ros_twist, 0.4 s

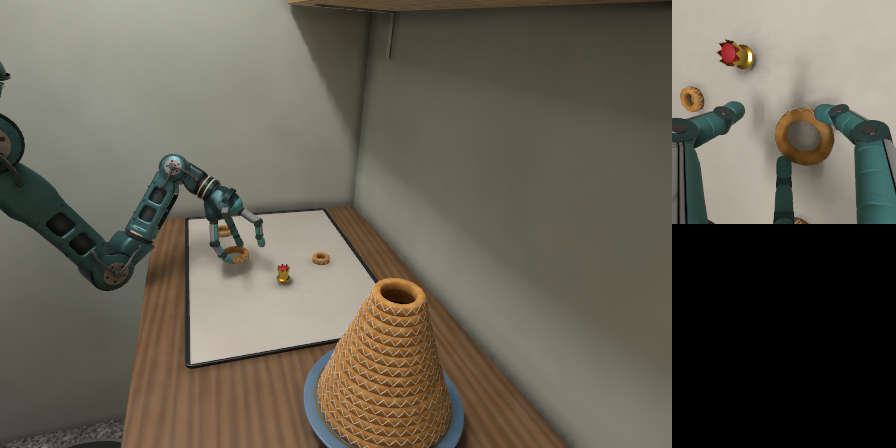R 511 -94 74, 22 -30 -93, -54 75 -38, 79, tips 0 -54 152, 39 22 156, -39 22 156. Base. Camera -3 -859 583, 68 60 -43, 68 -73 7

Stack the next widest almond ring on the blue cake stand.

twist: {linear: {x: -0.026, y: -0.188, z: 0.123}, angular: {x: 0.01, y: 0.00, z: -0.16}}
gripper: {position: 0.064}
thumb: {thumb_x: 0.000, thumb_y: 0.000, thumb_z: 0.000}
index: {index_x: 0.000, index_y: 0.000, index_z: 0.000}
middle: {middle_x: 0.000, middle_y: 0.000, middle_z: 0.000}
cmd_vel: {linear: {x: 0.000, y: 0.000}, angular: {z: 0.000}}
